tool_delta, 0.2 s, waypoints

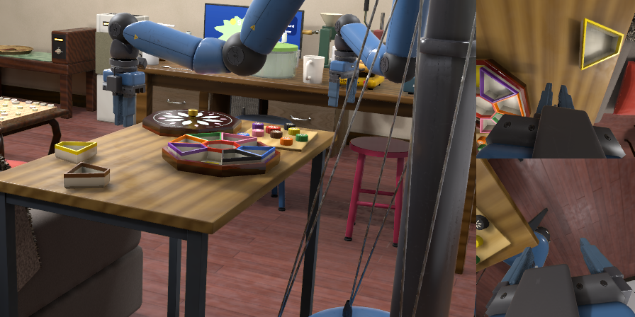R 337 393 2190, 0 100 0, 61 0 79, 94. L -260 389 1739, 1 100 0, -85 1 52, 16. Base. Camera 480, 1 26 97, 100 -5 0

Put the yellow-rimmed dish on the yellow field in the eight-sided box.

R500500500 L550526499499500482500 B500500500
